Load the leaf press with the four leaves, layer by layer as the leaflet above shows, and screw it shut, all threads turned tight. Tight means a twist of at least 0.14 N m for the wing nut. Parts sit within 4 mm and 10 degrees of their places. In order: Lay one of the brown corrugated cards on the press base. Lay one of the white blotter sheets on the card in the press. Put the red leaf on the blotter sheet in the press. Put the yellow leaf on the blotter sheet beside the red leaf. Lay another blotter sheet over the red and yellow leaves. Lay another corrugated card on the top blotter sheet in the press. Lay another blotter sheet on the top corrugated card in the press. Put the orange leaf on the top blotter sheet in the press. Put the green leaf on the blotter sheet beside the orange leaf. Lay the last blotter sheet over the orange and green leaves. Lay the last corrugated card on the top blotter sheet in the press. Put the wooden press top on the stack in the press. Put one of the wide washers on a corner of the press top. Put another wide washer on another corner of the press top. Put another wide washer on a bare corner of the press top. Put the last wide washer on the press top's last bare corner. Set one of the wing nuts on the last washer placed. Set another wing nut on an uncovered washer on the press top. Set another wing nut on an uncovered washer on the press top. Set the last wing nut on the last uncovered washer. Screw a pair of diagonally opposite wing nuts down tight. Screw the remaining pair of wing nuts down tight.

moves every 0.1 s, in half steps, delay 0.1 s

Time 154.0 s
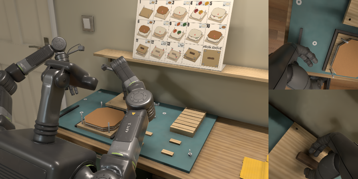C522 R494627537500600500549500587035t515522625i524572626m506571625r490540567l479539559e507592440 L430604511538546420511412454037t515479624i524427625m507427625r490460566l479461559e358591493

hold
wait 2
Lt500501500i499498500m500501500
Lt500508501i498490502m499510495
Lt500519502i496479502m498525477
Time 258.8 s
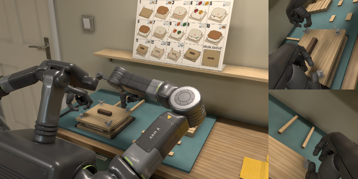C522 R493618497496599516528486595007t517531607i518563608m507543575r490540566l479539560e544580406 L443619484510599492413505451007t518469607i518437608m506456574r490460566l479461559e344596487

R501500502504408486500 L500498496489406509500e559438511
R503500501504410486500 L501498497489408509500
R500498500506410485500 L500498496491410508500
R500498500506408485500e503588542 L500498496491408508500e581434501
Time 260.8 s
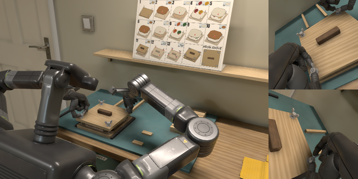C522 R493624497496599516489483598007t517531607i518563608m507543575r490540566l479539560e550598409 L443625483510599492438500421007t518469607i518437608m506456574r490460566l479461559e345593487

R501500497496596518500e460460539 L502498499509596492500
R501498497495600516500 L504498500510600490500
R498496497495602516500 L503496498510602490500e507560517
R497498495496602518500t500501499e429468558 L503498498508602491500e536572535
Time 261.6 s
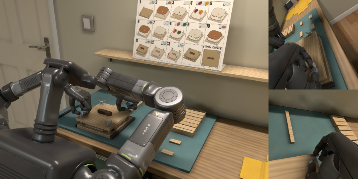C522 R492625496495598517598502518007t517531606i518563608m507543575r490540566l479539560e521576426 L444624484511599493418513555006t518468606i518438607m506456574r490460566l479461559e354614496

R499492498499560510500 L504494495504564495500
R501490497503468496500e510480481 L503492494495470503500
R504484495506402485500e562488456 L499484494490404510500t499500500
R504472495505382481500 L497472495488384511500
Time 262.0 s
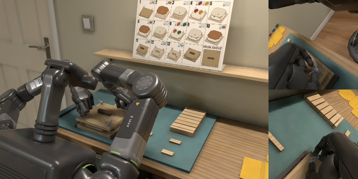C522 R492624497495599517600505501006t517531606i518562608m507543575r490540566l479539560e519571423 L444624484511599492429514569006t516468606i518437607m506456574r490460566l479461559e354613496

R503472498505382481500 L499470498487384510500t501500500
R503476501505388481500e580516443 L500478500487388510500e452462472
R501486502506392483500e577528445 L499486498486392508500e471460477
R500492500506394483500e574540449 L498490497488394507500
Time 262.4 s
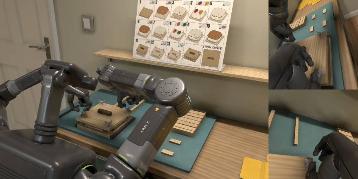C522 R493619497496599516566491575006t518532606i518562608m507543575r490540566l479539560e536574411 L444619484510599492401509493006t517468606i518437607m506456574r490460566l479461559e344605489

R502496499506398483500e565552461 L498496497489398509500
R503498501505402484500 L500498496489402509500
R503498501506406485500 L500498496489404509500
R500498500505410488500 L500498496489406509500e561434511
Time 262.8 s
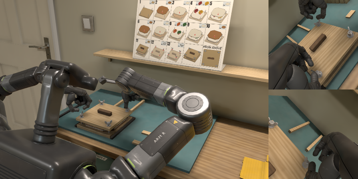C522 R493618497496599516498484599006t518532606i518562608m507543575r490540566l479539560e548585405 L443619483511599491430501428006t517468606i518437607m506456574r490460566l479461559e350595491

R500498500504410486500 L498498497491408508500
R498496501506410485500e506588540 L498496497491410508500e576432501
R498498501505404484500e488614569 L500498496489406509500
R500502500505398484500e465596580 L502498495488398511500e585424484
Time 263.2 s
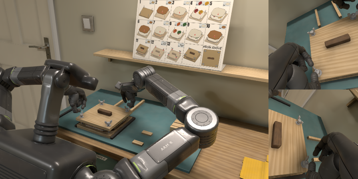C522 R493618497496599517437484576006t518532606i518562608m507543575r490540566l479539560e549602412 L443619483512599492489493401006t517468606i518437607m506456574r490460566l479461559e365581491

R499506498505390481500 L502504495486390512500e585424475
R495510496507384480500 L499510494487382510500e579430469
R494522497506408485500 L500522496491408508500e559462483
R495528498503454494500 L499528498496456505500
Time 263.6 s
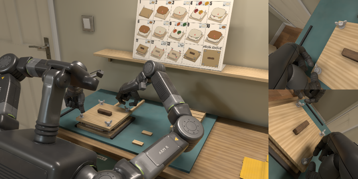C522 R493620497495599516401493510006t518532606i518562608m507543575r490540566l479539560e538607426 L443620482511599491563486424006t517468606i518437607m506456574r490460566l479461559e380568486

R500524500 L499524498498490501500
R502508499501500497500 L501510497
hold
hold
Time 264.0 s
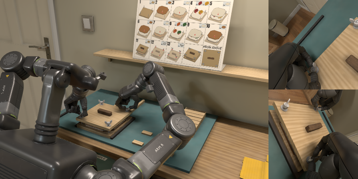C522 R492624498495598517400495498006t518532606i518562608m507543575r490540566l479539560e538609426 L443625482511599491571486431006t517468606i518437607m506456574r490460566l479461559e381569486

L499498498
hold
hold
L497498499
hold
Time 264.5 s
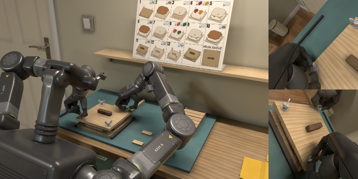C522 R492624498495599517400496499006t518532606i518562608m507543575r490540566l479539560e538609426 L443625482511599491570486430006t517468606i518437607m506456574r490460566l479461559e381569487

hold
hold
R501500497498548508500 L500498500504548495500
R502500499495594516500 L500498500509594492500
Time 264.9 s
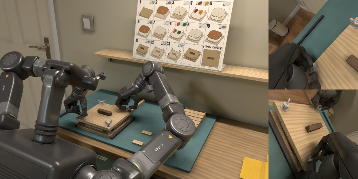C522 R492624498496599516401494510006t518532606i518562608m507543575r490540566l479539560e540609424 L443625483511599491561486422006t517468606i518437607m506456574r490460566l479461559e378570487

R503498496496610518500 L497498499513610490500e417542512
R503498496496606518500i500499500 L500498500513604490500
R503498496496600518500 L500498500512600489500
R501498497496598518500 L500498500510598490500i500501500e408566499
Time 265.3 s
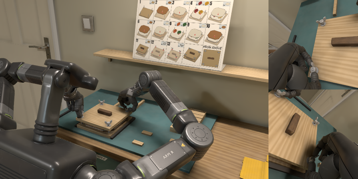C522 R493625497496599516436485576006t517532606i518563608m507543575r490540566l479539560e551609412 L443625483511599491490492401007t518468606i518437608m506456574r490460566l479461559e361580489

R501498497496598518500t500499500 L500498500511598491500t499501500
R500498496496598518500i500500499 L500498500511598491500
R500498496496600518500 L500498500511600491500
R500498496496600518500 L503498501510600490500
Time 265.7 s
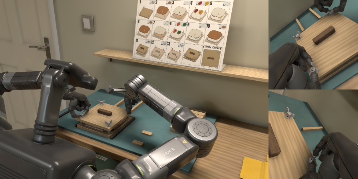C522 R493625497496599516503484599007t517531606i518563607m507543575r490540566l479539560e550602411 L443625484510599491428501431007t518469606i518437608m506456574r490460566l479461559e344594487

R500496496496600518500t501500501 L502496499510600490500e466550492
R500498496494602517500 L503496498510600490500e489550504
R498496497494602517500t501501500e433468561 L503496498512602489500e518564524
R498502497494604517500i500499500e425442549 L504500500510604490500i500502500
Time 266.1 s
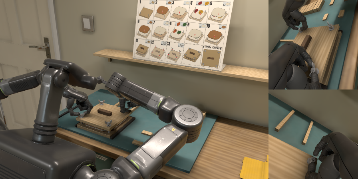C522 R493625497495598517569491572007t517531607i518563607m507543575r490540566l479539560e539595422 L443625484510599491401510496008t517469607i518437608m506456574r490460566l479461559e342606488

R498498497494610517500e411406534 L503498498513612490500t500499500
R497496495493616520500e392394524 L503496496515618489500i500501500e579528543
R498496497493620520500e385414524 L504498495513620490500i500500499
R499496498496606518500t501501500e403450523 L504500495511606491500t499499499i500500499
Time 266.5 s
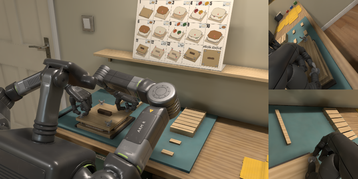C522 R492625496495599516600505499007t517531607i518562607m507543575r490540566l479539560e519576427 L444625484511599491431514571007t518469607i518438608m506456574r490460566l479461559e356613497

R501490497500524504500e465466495 L503494496503524498500
R503486496503438489500t501502500e531478466 L501488497494436506500
R504478495505392481500 L496478497490390510500
R503472496505382481500t500501499 L496472497488382511500
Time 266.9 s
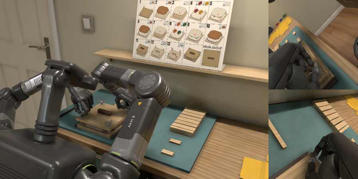C522 R493623496496599517598501520005t518532607i518562607m507543575r490540566l479539560e520570422 L444623484510599491417513554006t517468606i518438608m506456574r490460566l479461559e352611495

R502474499506386483500 L499474498489386509500t501500500
R503480501506392483500e580520443 L499480498489392509500e459464472
R503488501506396483500t500499500e575530446 L499488498488396507500e480460481
R500492500505396484500e572542453 L498492497488396507500e500458496
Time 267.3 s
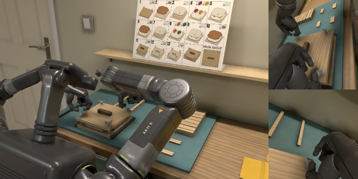C522 R493619497496599517554488584006t518532606i518562607m507543575r490540566l479539560e537573410 L443619484510599492403508478006t518468606i518438608m506456574r490460566l479461559e343603489

R502498499505398484500e564556464 L498498497489398509500e524456505
R503496501506404485500 L501496497489404509500
R502500499506410485500 L501498497491408508500
R500498500504412486500 L500498496491410508500e561430507
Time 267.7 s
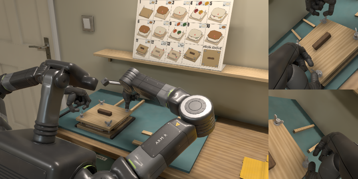C522 R493619497496599516486483598006t518532606i518562607m507543575r490540566l479539560e548584404 L443619484511599491440500420006t518468606i518438608m506456574r490460566l479461559e350594490

R498498501504412486500e516568521 L499498494489412509500
R498496501506412485500e505594545 L499496494489410509500
R498500501506406485500e486612570 L500498496489404509500
R500502500505398484500e464586578 L501500497490400510500e587440492
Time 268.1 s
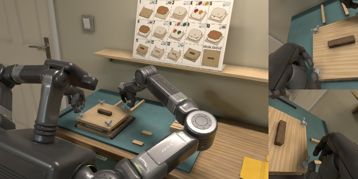C522 R493618498496599516429485569006t518532606i518562607m507543575r490540566l479539560e549602412 L443619483511599491502491400006t518468606i518438608m506456574r490460566l479461559e365580490

R499506498505390481500 L501504497488394511500e584432478
R495510498507386480500 L499512494487388510500e576434471
R494520497506416485500 L499520494492416507500e553456477
R496530497 L499528498497462504500e527488494
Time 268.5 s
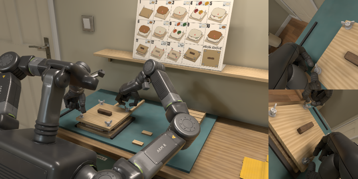C522 R492621498495598517400494503006t518532606i518562607m507543575r490540566l479539560e538607426 L443622483511599492568486428006t518468606i518438608m506456574r490460566l479461559e379567485

R502524499499526503500 L500522500502524499500e489514509
R504508500497580511500 L500510500508580493500e448528513
R504498495495606516500 L499500498510606490500e423546518
R503496496496608518500 L497496499512608489500
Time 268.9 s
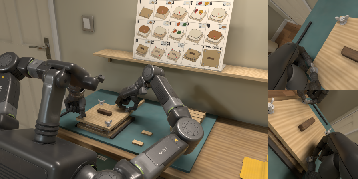C522 R493625498496599516410490543007t518532606i518563608m507543575r490540566l479539560e546609417 L443625483510599491532488406006t518468606i518437608m506456574r490460566l479461559e371572487

R501498497497602520500 L500498500513600490500
R501498497498596517500 L500498500511596491500t499501501
R501498497497592515500 L500498500511594491500t498501501
R501498497495594516500e498454492 L500498500510594490500e417570492
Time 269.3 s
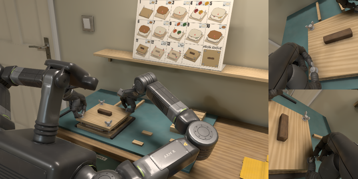C522 R493625497496599516461483590006t518531606i518562608m507543575r490540566l479539560e552604409 L443625483510599491463495407007t518469607i518437608m506456574r490460566l479461559e353586489

R500498496496596518500 L500498500510596490500
R500498496496598518500 L502496499511598491500t499500500
R500498496496598518500i500500501 L503498501511598491500
R500498496495600516500e446460551 L503498501510600490500
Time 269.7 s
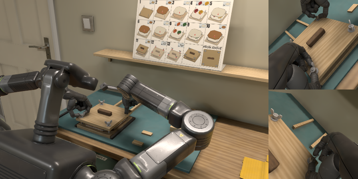C522 R493625497495598517530486594007t518531606i518562608m507543575r490540566l479539560e547596413 L443625484510599491412505453008t517469607i518437608m506456574r490460566l479461559e341599486

R498498497495600516500t499500500 L502496499510600490500i500502499e502554512
R498496497494602517500e428464559 L503496498513602490500t500499499e531562531
R498498497495606519500t500501500e417442549 L503500498511606491500
R497498495493614520500e398412535 L505498497513614490500
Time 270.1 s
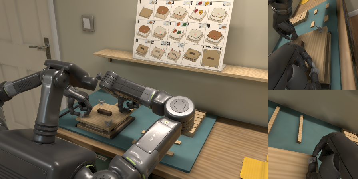C522 R493625497495598517586496550007t516531607i518563609m507543575r490540566l479539560e533586424 L444625484510599491404512525007t518469606i518438608m506456574r490460566l479461559e345609491

R497496495493620520500i500500499e389416528 L504496495513620490500
R498496497493620520500t502501499e389448535 L503498494513622490500t499499500
R499494498497568511500e431466516 L503496496508570493500e565514525
R501490497503476496500 L501492497497476502500t499498500
